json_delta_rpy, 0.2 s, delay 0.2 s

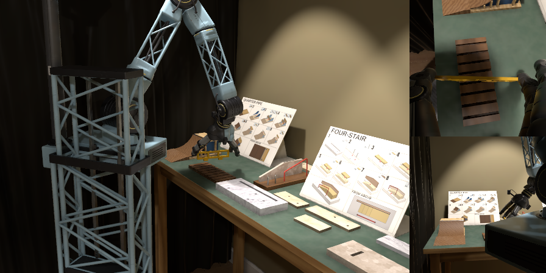R 431 -216 965, 45 40 -80, 67 -74 0, 148, tips 0 -88 176, 30 104 172, 0 84 179, -30 104 172. Camera -1328 -897 1505, 90 37 -25, 38 -92 1

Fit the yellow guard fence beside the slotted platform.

{"arm": {"position": {"x": 34.2, "y": 15.0, "z": 2.8}, "rotation": {"roll": 0.1, "pitch": 1.2, "yaw": -8.1}, "grip": 0.88}}
